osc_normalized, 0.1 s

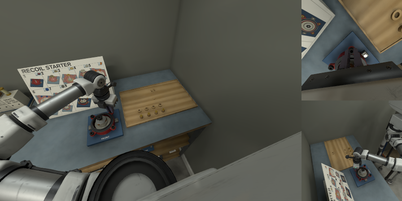R 653 80 72, 3 0 -100, -50 -87 -1, 13. Base. Camera 239 -25 576, 62 -21 -76, -32 -95 0

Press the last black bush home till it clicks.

[0.000, 0.000, 0.024, 0.000, 0.000, 0.000, 0.77, 0.000, 0.000, 0.000]
